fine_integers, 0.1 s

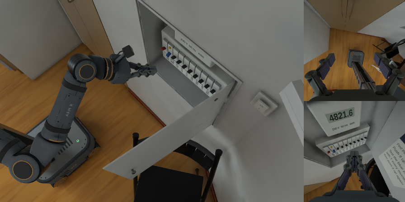R 601 -510 1219, 73 -33 -60, -44 -90 -4, 0. L 392 342 1329, 31 -16 -94, 16 -96 21, 106. Camera 388 -830 1917, 19 32 -93, 73 -67 -8
60132,-51011,121921,25899,-6197,13166,0,39227,34175,132914,29053,2903,4354,10600

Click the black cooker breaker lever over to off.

63795,-51496,115509,25648,-5376,14128,16,39204,34199,132904,29046,2901,4367,10600
